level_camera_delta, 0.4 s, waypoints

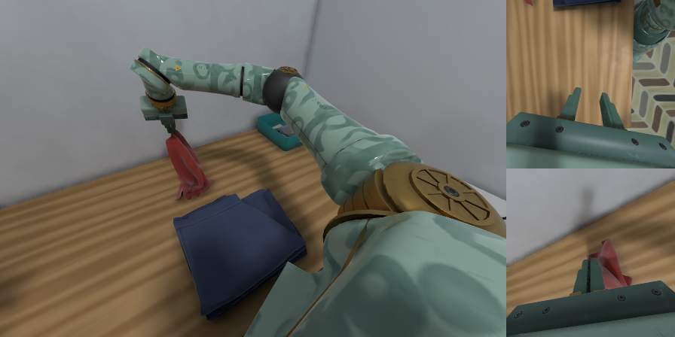R -272 277 505, -25 89 39, 93 11 35, 2. L -421 229 -17, 20 97 16, 30 9 -95, 35. Base. Head -52 42. Camera 1261, 0 67 74, 100 0 0

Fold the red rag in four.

R512437485499507514501 L500500500500500500501 B500500500
